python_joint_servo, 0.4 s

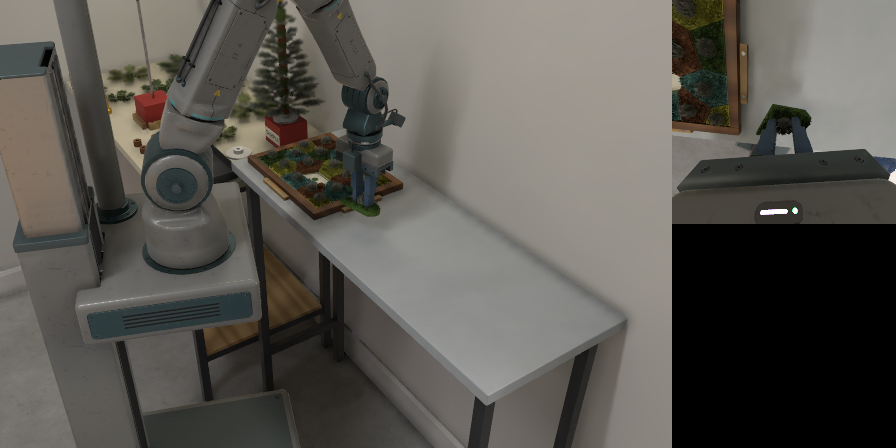R joints 4 22 25 131 -19 30 3, 410 110 860, 0 -1 -100, 55 -84 1, 21. Torso joints 479. Camera 96 -1091 1621, 17 81 -55, 98 -21 -1
arm.servo_j([0.072, 0.385, 0.434, 2.289, -0.334, 0.528, 0.044])
arm.gripper.move(0.021)
torso.move(0.479)

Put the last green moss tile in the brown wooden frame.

arm.servo_j([-0.252, 0.429, 0.442, 2.215, -0.353, 0.561, 0.332])
arm.gripper.move(0.018)
